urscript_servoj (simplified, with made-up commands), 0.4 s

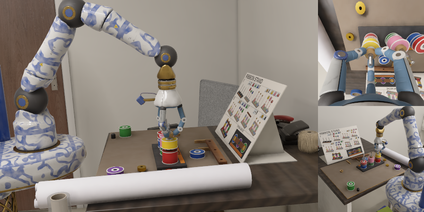R joints 35 28 10 97 -6 55 -67, 481 -219 127, 0 0 -100, 72 70 0, 23, tips 0 -21 145, 17 10 145, -17 10 145. Torso joints 528. Base. Camera 68 -1286 449, 33 92 -20, 94 -35 -5
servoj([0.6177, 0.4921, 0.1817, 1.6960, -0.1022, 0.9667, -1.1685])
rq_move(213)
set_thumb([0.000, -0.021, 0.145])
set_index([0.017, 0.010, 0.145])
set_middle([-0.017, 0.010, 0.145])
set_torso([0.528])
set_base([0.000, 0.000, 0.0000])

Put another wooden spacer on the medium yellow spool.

servoj([0.6158, 0.5047, 0.1791, 1.7073, -0.1048, 0.9424, -1.1655])
rq_move(210)
set_thumb([0.000, -0.022, 0.145])
set_index([0.018, 0.010, 0.145])
set_middle([-0.018, 0.010, 0.145])
